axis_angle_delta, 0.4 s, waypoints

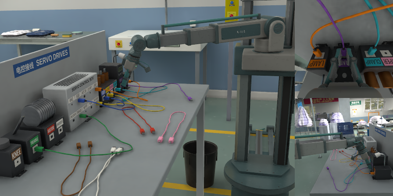R 382 -713 52, 0 -38 -93, 100 0 0, 14. Base. Camera 2114 -59 537, -91 -28 -30, -28 96 -4

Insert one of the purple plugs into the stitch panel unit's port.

position: 0.0 0.1 0.0; rotation: 0.03 -0.07 1.00 0.5; gripper: 2.6
base: 0.0 0.0 0.0
